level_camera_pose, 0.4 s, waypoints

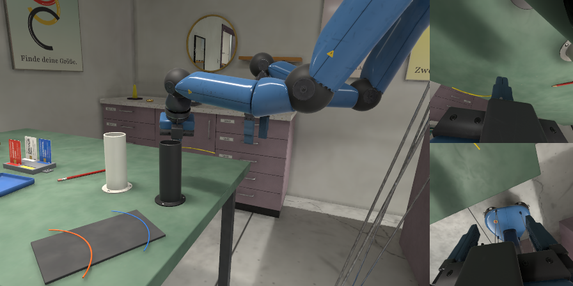R 141 188 847, 0 100 0, 56 0 83, 94. L -108 228 790, -8 92 38, -99 -3 -14, 0. Camera 1169, 1 24 97, 100 -4 0
R535547462500600500556500583094 L473557448492592538401497486000

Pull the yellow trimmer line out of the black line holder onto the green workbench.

L473572449494592540401500486000
